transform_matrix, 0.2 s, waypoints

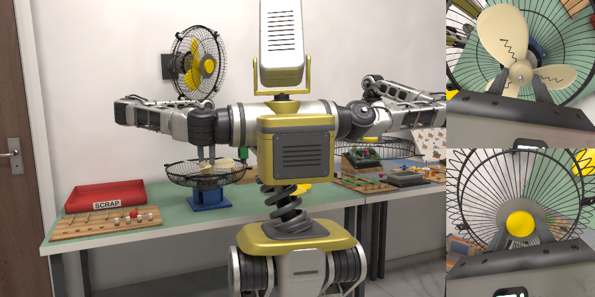R 327 -435 237, 0 0 -100, 65 76 0, 54. L 366 205 172, -1 0 -100, 76 65 0, 50. Base. Camera -820 245 407, 98 -9 -16, -9 -99 -4
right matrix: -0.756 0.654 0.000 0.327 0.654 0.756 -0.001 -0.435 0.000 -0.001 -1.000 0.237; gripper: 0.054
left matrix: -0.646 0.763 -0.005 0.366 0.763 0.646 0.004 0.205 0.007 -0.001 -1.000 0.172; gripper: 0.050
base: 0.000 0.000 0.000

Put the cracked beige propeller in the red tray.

right matrix: -0.756 0.654 0.000 0.327 0.654 0.756 -0.001 -0.434 0.000 -0.001 -1.000 0.238; gripper: 0.044
left matrix: -0.646 0.763 -0.007 0.366 0.763 0.646 0.001 0.205 0.005 -0.004 -1.000 0.183; gripper: 0.040
